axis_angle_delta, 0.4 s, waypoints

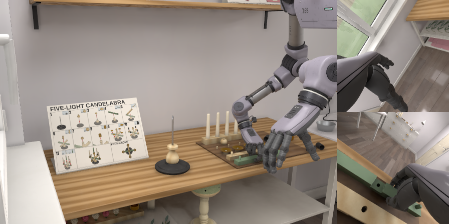R 97 -331 26, -1 0 -100, -28 96 1, 24, tips 14 27 124, 22 65 125, 5 66 125, -11 40 63, -27 38 57. L 317 326 304, -15 17 -97, -99 4 16, 96, tips 15 12 123, 26 -105 124, 5 -106 125, -16 -106 122, -40 -102 103. Base. Camera 735 995 618, -17 -95 -26, -98 17 0

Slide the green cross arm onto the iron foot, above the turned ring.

right position: 0.0 0.0 0.2; gripper: 0.9; thumb: 0.5 3.3 -1.3; index: -0.2 -1.9 -0.6; middle: 0.0 -1.5 -0.6; ring: 0.0 0.1 -0.5; little: 0.0 0.0 -0.3
left position: 0.0 0.0 0.0
base: 0.0 0.0 0.0
